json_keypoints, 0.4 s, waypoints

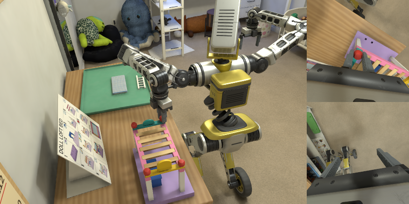R 320 -338 220, 0 0 -100, 0 -100 0, 110. L -176 384 206, 0 0 -100, -96 -26 0, 25. Base. Camera -983 565 913, 79 -14 -60, -24 -97 -8
{"right": {"points": [320.3, -338.2, 340.4, 320.4, -273.3, 220.4, 320.3, -403.3, 220.5]}, "left": {"points": [-176.1, 384.2, 325.8, -198.1, 378.1, 205.9, -154.3, 390.0, 205.8]}, "base": [0.0, 0.0, 0.000]}

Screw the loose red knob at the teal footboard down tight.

{"right": {"points": [320.3, -338.2, 340.5, 320.4, -273.3, 220.4, 320.2, -403.3, 220.5]}, "left": {"points": [-175.8, 384.4, 325.8, -184.3, 390.4, 205.8, -168.1, 378.1, 205.8]}, "base": [0.4, 0.0, 0.000]}
